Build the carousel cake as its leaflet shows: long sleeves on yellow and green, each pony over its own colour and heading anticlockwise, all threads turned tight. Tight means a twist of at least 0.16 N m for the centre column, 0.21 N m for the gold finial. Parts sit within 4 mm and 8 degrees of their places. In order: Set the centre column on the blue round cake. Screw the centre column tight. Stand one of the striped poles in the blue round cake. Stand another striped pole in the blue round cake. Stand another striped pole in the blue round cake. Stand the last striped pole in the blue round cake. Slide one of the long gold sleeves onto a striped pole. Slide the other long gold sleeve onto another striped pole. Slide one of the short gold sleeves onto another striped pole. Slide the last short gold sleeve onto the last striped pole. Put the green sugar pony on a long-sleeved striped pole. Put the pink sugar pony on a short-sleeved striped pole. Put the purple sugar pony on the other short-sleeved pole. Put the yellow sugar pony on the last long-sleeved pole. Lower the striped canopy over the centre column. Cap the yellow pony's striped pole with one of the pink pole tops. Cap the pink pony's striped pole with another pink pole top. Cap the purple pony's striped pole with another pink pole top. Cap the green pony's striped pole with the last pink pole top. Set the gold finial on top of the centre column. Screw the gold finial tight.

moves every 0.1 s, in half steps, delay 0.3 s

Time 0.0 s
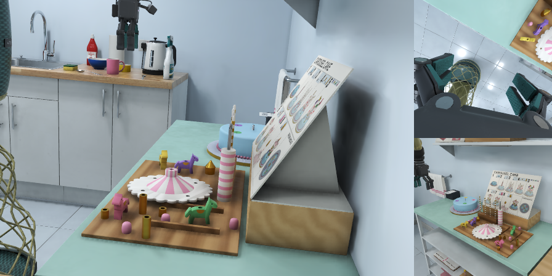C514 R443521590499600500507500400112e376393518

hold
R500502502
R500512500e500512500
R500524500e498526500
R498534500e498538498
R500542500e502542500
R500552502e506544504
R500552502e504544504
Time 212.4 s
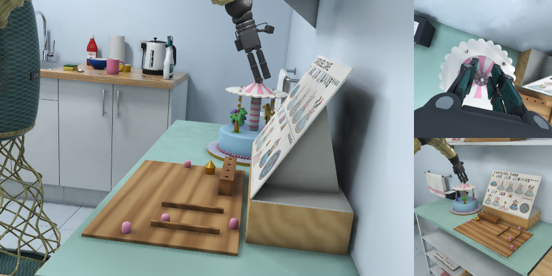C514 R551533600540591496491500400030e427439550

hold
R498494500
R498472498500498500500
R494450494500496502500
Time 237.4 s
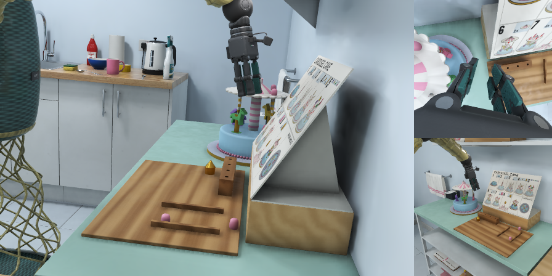C514 R535542555522597487447500415032e420434534

R431538423502492508500
R444540417504492508500
R464540411504490508500
R484542402502490508500e489540424
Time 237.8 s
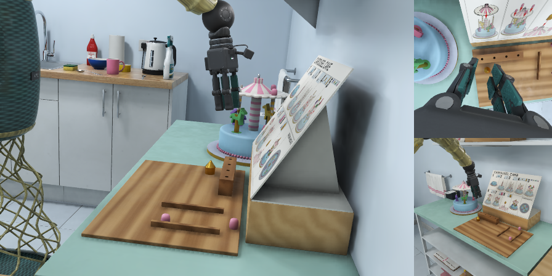C514 R520550539518598490452500412032e411432517

R500542400502492508500e497550426
R508540400502492506500e501554434
R512538400502492506500e503556440
R512536400502492506500e503558444
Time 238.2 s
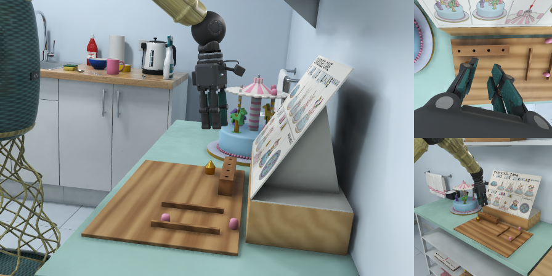C514 R513559519513599494459500409032e406437500

R512538400502492506500
R510540398502490506500
R510538400500490506500
R510538400500492506500e509560464
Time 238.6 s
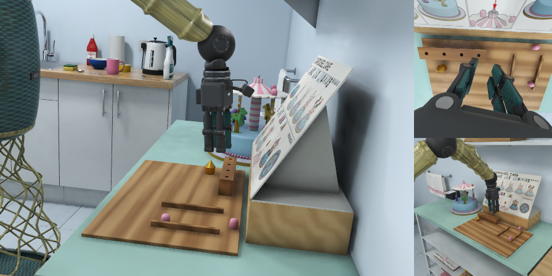C514 R516568497509600498465501406032e406449486

R512538400500492506500e511566466
R510536404500492506500
R508534414500492504500
R507524434500494502500
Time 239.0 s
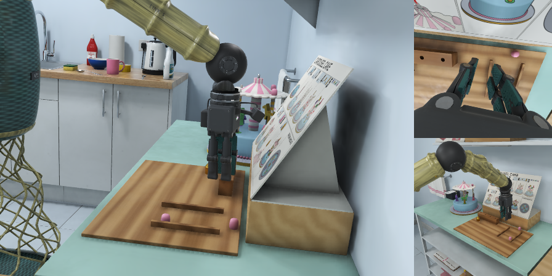C514 R518577471503600500472501404032e408466475

R505514454500496502500
R504508476
R502504492
hold
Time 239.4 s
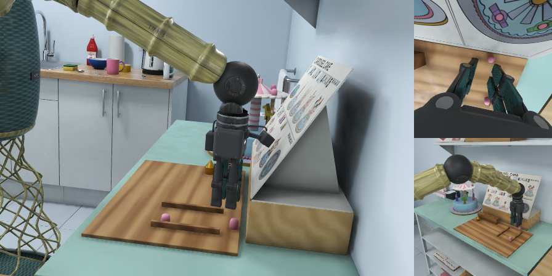C514 R520583455500600501477501403032e411476473

hold
hold
R500498502
hold
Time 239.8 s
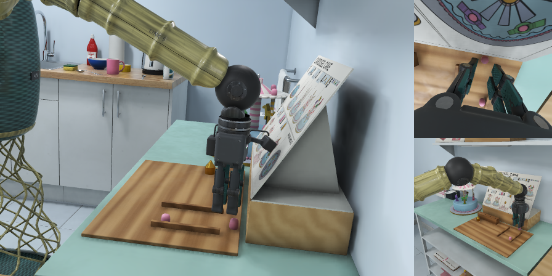C514 R520584454500600501477501403032e412477473

R500496504
hold
hold
hold
R500516502
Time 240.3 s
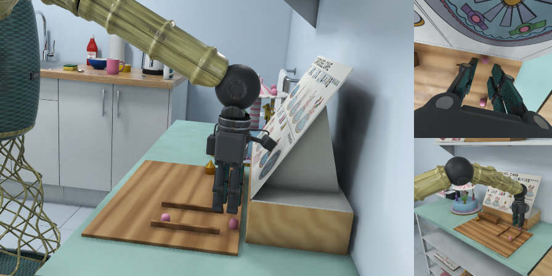C514 R520584454500600501477500403032e412477473

R500532502
R500538500
R500532500e504520496
R498524502e502518494
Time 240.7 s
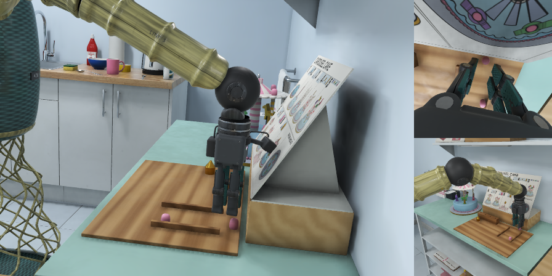C514 R520586455500600501477500403032e412477473

R498514502
R500506502
R500502502
hold
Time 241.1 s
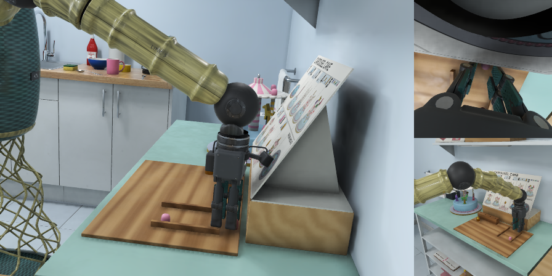C514 R520593454499600501477500403032e414482472

R498498502500500500468
hold
hold
hold
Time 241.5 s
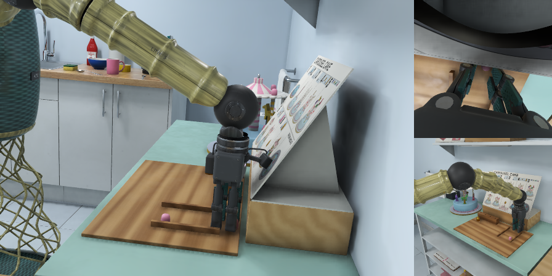C514 R520594454500600501477500403031e414482472

R500496500
R500480500
R500464502
R500456502
R500458502
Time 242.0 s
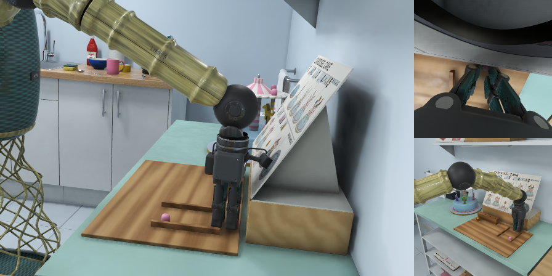C514 R520593454500600501477501403018e413481472

R498468502
R500476502
R500486500
hold
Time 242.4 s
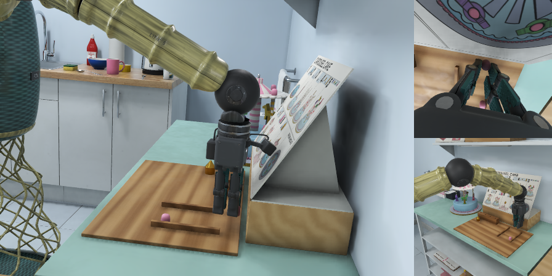C514 R520585455500600501477501403018e412477473

hold
hold
hold
R499490530500502500500
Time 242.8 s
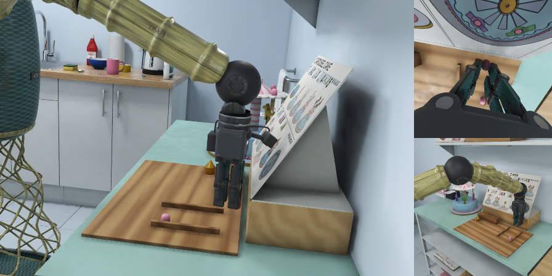C514 R520582454500600501477501403018e411476473

R497480560500506500500
R496468584498508500500e496456520
R496464596500508500500e496456522
R496464602500508500500e501454530
R496466602500510502500e503454534
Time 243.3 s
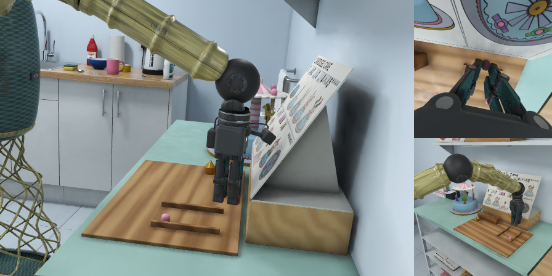C514 R520581460500600501475501403018e411473474

R496466602502510502500
R496464602502510500500
R494466602500510500500
R496464602500508500500e505460544
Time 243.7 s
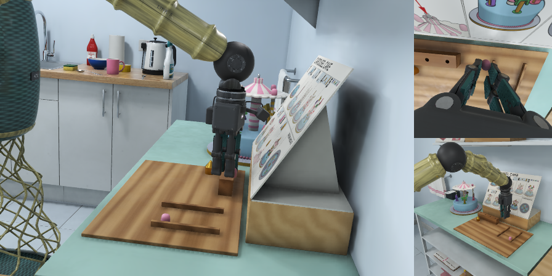C514 R519573485500600500467500406018e411460483

R496466602502508502500e507466542
R496466600502510502500e507466546
R496466602500510500500e507464550
R496464602500510500500e507464552
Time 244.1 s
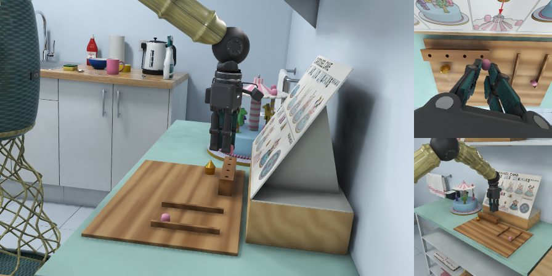C514 R518566504500600500462500408018e412452490

R496464602500510500500e507466554
R496466602502508500500e507470554
R496468600502508500500e507472556
R496466600500510500500e507472558
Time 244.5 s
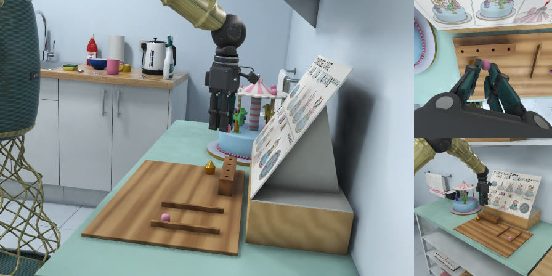C514 R517559526499600500455500411018e414444502

R496466602500510500500e507474560
R496466602500510500500e507476560
R494466602500508500500
R496466600502508502500
